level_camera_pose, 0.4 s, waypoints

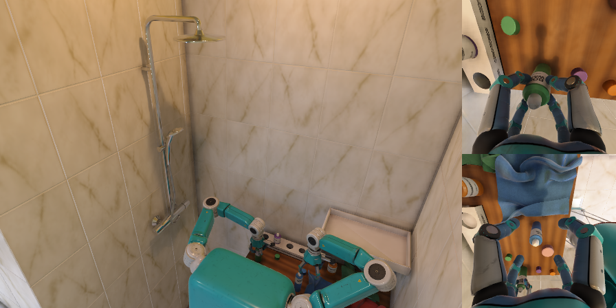R 378 1168 941, 0 100 0, -96 0 -27, 81, tips 0 -47 123, 47 0 123, 0 47 123, -47 0 123. L 150 1272 1159, 9 98 15, 28 12 -95, 34, tips 0 23 123, 26 0 123, 0 -24 123, -21 0 123. Base. Camera 1357, 0 49 87, 100 0 0
R595792485500600500404500473081t500500500i500500500m500500500r500500500 L537818540509598515528512405034t500500500i500500500m500500500r500500500 B500500500

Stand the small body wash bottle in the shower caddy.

R595792485500600500404500472081i500500501m500500501 L542808540508599514528511405019t500486494i482500493m500519492r517500492
